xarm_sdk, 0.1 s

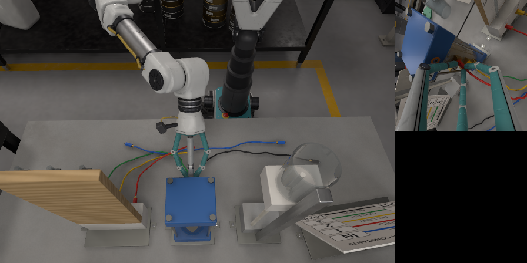R 738 -221 1046, 63 4 -78, -78 -5 -63, 17, tips 0 -16 199, 8 12 199, -7 12 199. Base. Camera 980 -196 1738, -50 -2 -87, -4 100 0
arm.set_servo_cartesian([737.9, -220.6, 1046.3, -141.2, -0.1, -86.6])
arm.set_gripper_position(80)
arm.move_thumb(0.0, -16.5, 199.4)
arm.move_index(7.7, 11.6, 199.0)
arm.move_middle(-7.2, 11.6, 199.3)
base.move(0.0, 0.0, 0.0)

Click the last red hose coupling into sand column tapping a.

arm.set_servo_cartesian([748.2, -220.4, 1046.4, -140.3, 0.0, -86.6])
arm.set_gripper_position(8)
arm.move_thumb(0.0, -16.4, 199.2)
arm.move_index(-8.5, -2.3, 192.5)
arm.move_middle(8.5, -2.2, 192.4)
base.move(0.1, 0.0, 0.0)
